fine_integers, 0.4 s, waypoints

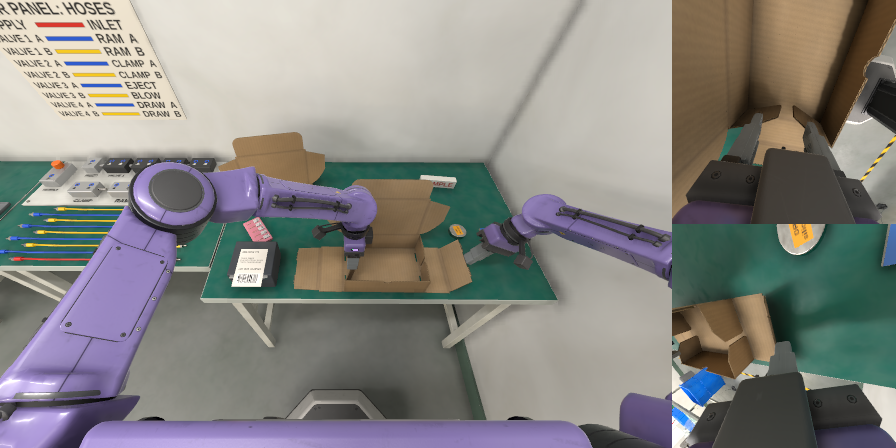R 499 -379 65, 0 42 -91, -1 -91 -42, 0. L 504 -46 77, 3 0 -100, -100 1 -3, 60. Base. Head 0 52. Camera 123 -2 699, 62 0 -79, 0 -100 0
49889,-37909,6494,-27089,140,-21,0,50359,-4559,7724,-21959,22105,-363,5957,0,0,0,-10,9061

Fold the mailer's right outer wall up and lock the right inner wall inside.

50055,-34419,2715,-25809,124,-19,0,50359,-4463,7114,-21884,22188,-373,5996,1,0,8,-20,9043
